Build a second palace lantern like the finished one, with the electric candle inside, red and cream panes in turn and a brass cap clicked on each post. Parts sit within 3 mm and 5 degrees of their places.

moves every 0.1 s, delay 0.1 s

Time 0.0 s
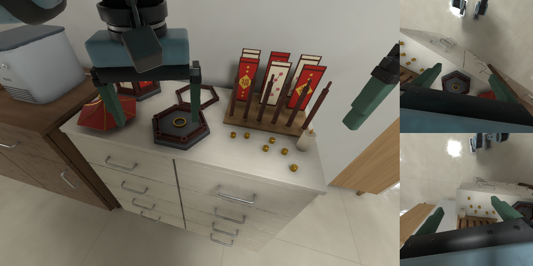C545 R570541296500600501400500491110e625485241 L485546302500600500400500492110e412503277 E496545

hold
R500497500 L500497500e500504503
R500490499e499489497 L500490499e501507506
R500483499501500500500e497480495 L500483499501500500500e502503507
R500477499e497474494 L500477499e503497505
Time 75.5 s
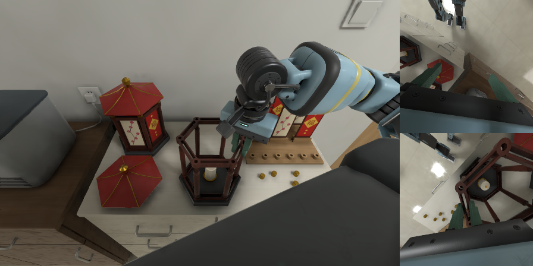C546 R527589319500600501413500549015e603549321 L428552258500600500408500461110e367521216 E477546

R500505500
R500505500
R500505500
R500506500
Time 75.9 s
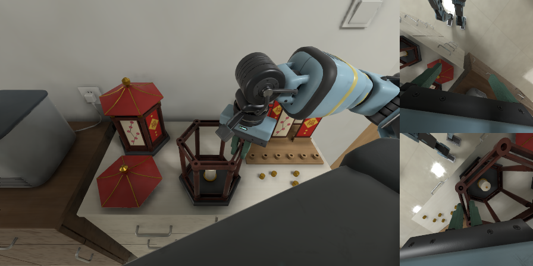C546 R527591319500600501413500549015e603550320 L428552258500600500408500461110e367521216 E477546

R500506500
R500505500
R500505500
R500505500
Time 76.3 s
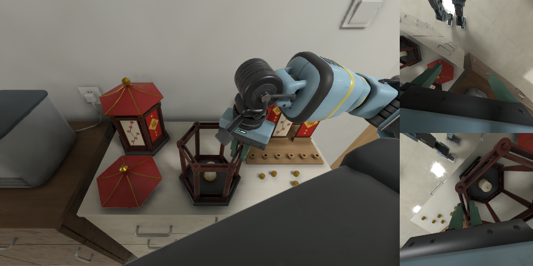C546 R527594319500600501413500549015e603551320 L428552258500600500408500461110e367521216 E477546

R500503500
R500501500
hold
hold
R500501500500500500517
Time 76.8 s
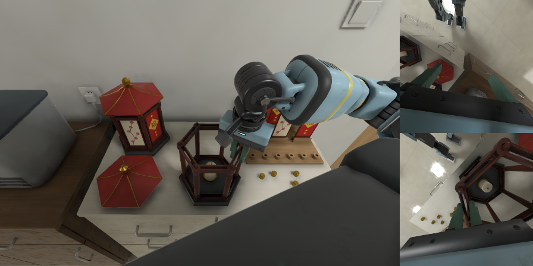C546 R527595319500600501413499549015e604552320 L428552258500600500408500461110e367521216 E477546

R500498500500501500500
R500488500500505500500
R501478501500510500500
R507474503499515500500
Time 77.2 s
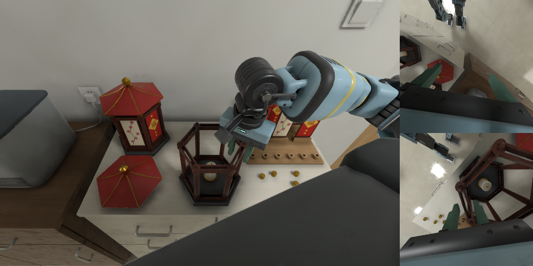C546 R527591319500600501416499554032e603551320 L428552258500600500408500461110e367521216 E477546

R515477506499518500500
R525486510500519500500
R533496513500519500503
R537505514500519500500
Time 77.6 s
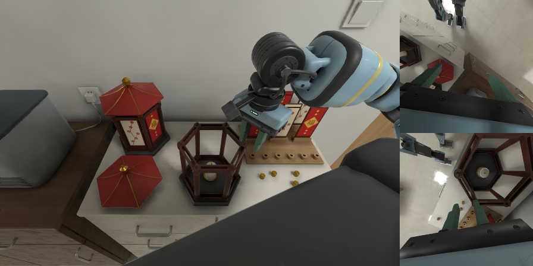C546 R536583323500600501433500575032e609547317 L428552258500600500408500461110e368521216 E477546

R536512514500519500500
R532517513500519500500
R527519511500519500500
R520522508501519500500
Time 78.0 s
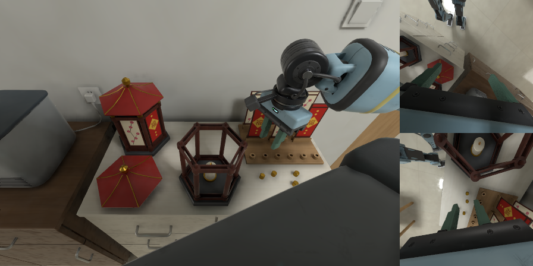C546 R550589329500600500458500591035e622547306 L428552258500600500408500461110e367521216 E477546

R515526506501518500500
R511532504500518500500
R509537503500519500500
R506544503500519500500
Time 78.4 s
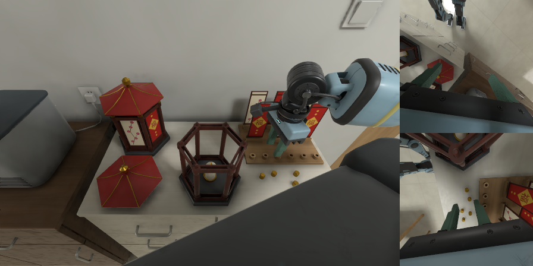C546 R557602331500600501485499599035e627548300 L428552258500600500408500461110e367521216 E477546

R504549502500518500500
R502550501500518500500e498508502
R501547500500518500500
R500539500501513501500
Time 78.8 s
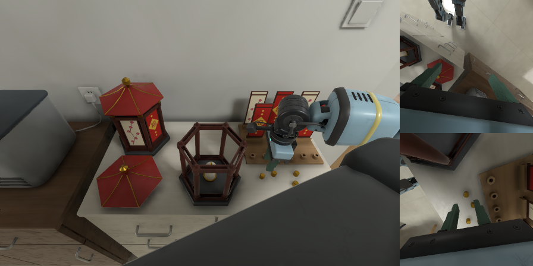C546 R558623332500600500514500599035e627552300 L428552258500600500408500461110e367521216 E477546

R500530499500508500500
R500516500500504500500
R500506500
hold
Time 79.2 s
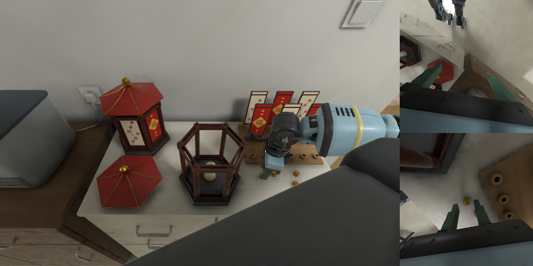C546 R558634332500600500525500597035e625556301 L428552258500600500408500461110e367521216 E477546

hold
hold
R500509500
R500517500501501500500
R500516500
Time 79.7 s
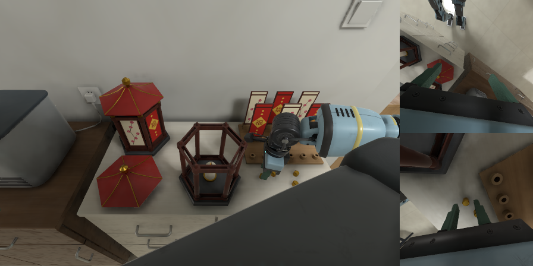C546 R558636332500600501525499597035e625556301 L428552259500600500408500461110e367521216 E477546

R500510500
hold
hold
R500500500
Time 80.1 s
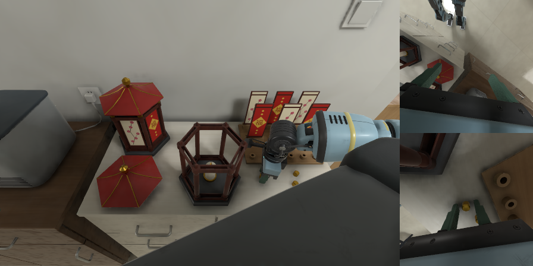C546 R559641332500600501526499597035e624558301 L428552258500600500408500461110e367521216 E477546

R500500500500500500465
hold
hold
hold
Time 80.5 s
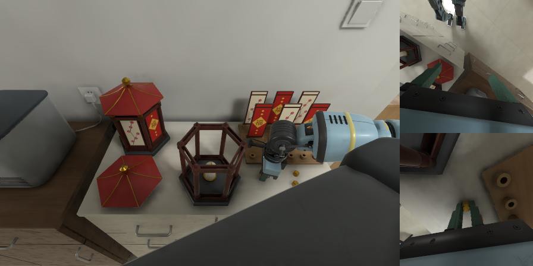C546 R559641332500600501526499597017e624558301 L428552259500600500408500461110e367521216 E477546

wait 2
R500493500
R500479500
R500465500
R500454500
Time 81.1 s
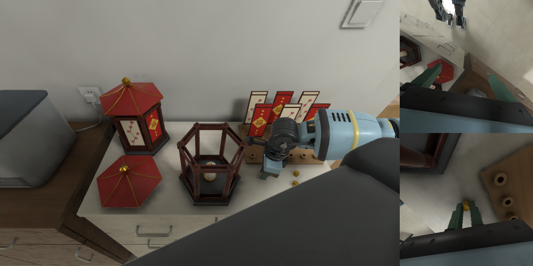C546 R559637332500600501526499597017e625557301 L428552258500600500408500461110e367521216 E477546

R499448500
R497448500
R494448499
R490449499499499499500
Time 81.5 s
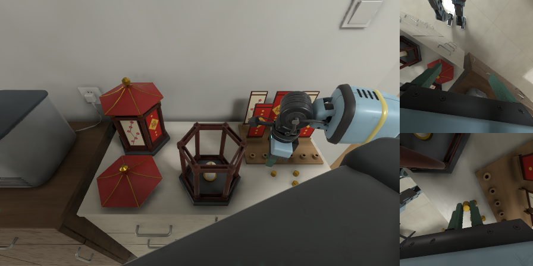C546 R558615332500600502526498597017e628551299 L428552259500600500408500461110e367521216 E477546

R482451500e488492517
R475455500
R467461499
R460468499
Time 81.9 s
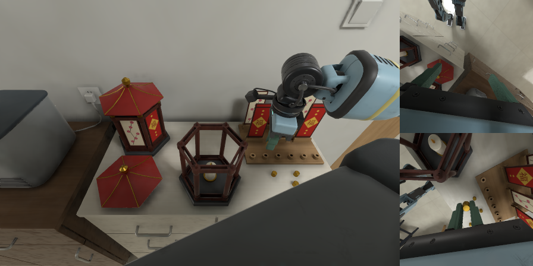C546 R551593331501600501525499597017e623547305 L428552258500600500408500461110e367521216 E477546

R455476499
R451481499
R449487499e454494528
R448492498e454486524
